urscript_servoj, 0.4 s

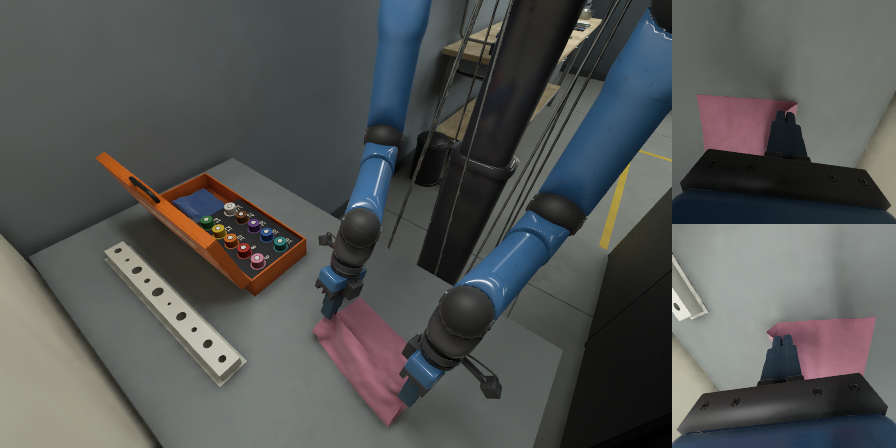R joints -26 -1 95 -11 -79 -54, 465 -74 68, 31 -5 -95, -93 16 -32, 2. L joints -8 1 93 0 -77 -91, 508 151 74, 30 -5 -95, 94 -16 30, 1. Torso joints 845. Base. Camera 774 164 701, -58 -44 -69, -63 77 4
servoj([-0.4497, -0.0177, 1.6545, -0.1851, -1.3712, -0.9359]) # right
rq_move(250) # right
servoj([-0.1465, 0.0237, 1.6318, 0.0081, -1.3500, -1.5914]) # left
rq_move(251) # left
set_torso([0.845])
set_base([0.000, 0.000, 0.0000])

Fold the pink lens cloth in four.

servoj([-0.5055, -0.0898, 1.6721, -0.2416, -1.2834, -0.8592]) # right
rq_move(255) # right
servoj([-0.1495, -0.0708, 1.6717, 0.0072, -1.2347, -1.5890]) # left
rq_move(255) # left
set_base([0.000, 0.000, 0.0001])
